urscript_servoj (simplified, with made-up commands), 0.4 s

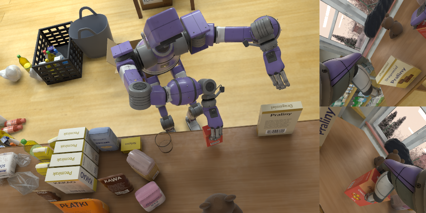R joints 147 4 -108 100 -116 89 -87, 545 56 131, 13 -26 -96, 99 1 14, 45, tips 15 12 124, 21 73 125, 4 72 125, -13 72 121. L joints 111 64 -28 110 67 -98 -5, 534 360 322, 29 35 -89, -89 44 -12, 59, tips 15 -10 125, 21 -84 125, 4 -83 125, -13 -84 121. Torso joints 278. Camera 1094 -155 1303, -56 2 -83, 33 92 -20
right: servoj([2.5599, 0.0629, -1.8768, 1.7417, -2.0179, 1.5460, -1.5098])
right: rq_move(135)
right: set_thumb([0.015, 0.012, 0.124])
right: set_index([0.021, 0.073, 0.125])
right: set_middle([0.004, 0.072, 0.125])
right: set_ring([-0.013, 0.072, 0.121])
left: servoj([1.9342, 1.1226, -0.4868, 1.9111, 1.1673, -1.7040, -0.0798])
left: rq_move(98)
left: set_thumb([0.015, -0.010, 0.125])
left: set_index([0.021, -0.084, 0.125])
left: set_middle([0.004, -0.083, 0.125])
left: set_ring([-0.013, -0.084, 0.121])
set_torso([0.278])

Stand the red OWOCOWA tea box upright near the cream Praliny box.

right: servoj([2.4362, -0.1709, -1.7897, 1.4821, -1.9828, 1.8039, -1.3574])
right: rq_move(174)
right: set_thumb([0.015, 0.027, 0.122])
right: set_index([0.021, 0.066, 0.124])
right: set_middle([0.004, 0.068, 0.124])
right: set_ring([-0.012, 0.071, 0.121])
left: servoj([1.9275, 1.1256, -0.4856, 1.9141, 1.1682, -1.6993, -0.0783])
set_torso([0.279])
